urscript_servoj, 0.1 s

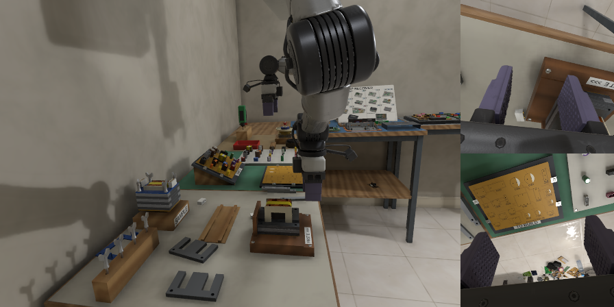R joints -42 9 1 139 7 -97 6, 143 -260 253, 0 0 -100, 1 -100 0, 94. L joints -20 35 -75 106 -12 -68 92, -31 138 82, 0 0 -100, -16 99 0, 52. Torso joints 656. Base. Camera -59 857 379, 32 -92 -25, -95 -31 -7
servoj([-0.7282, 0.1485, 0.0131, 2.4271, 0.1208, -1.6899, 0.0991]) # right
rq_move(0) # right
servoj([-0.3470, 0.6134, -1.3157, 1.8416, -0.2146, -1.1807, 1.6050]) # left
rq_move(115) # left
set_torso([0.656])
set_base([0.000, 0.000, 0.0000])

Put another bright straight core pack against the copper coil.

servoj([-0.7278, 0.1484, 0.0134, 2.4272, 0.1217, -1.6904, 0.0989]) # right
servoj([-0.3510, 0.4736, -1.3106, 1.7723, -0.2419, -1.2425, 1.6118]) # left
set_base([0.000, 0.000, 0.0002])
